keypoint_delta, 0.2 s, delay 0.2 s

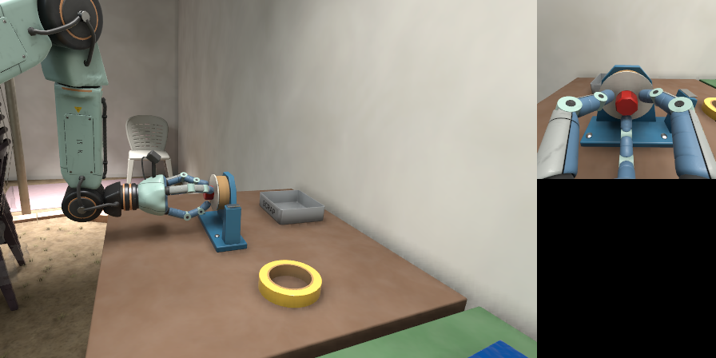R -136 233 709, 92 0 40, 35 49 -80, 41, tips 0 -28 146, 24 14 147, -25 14 146. Base. Camera 327, 2 25 97, 100 -8 0

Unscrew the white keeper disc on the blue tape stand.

R500500500516466463485535536t500500500i499499500m501500500
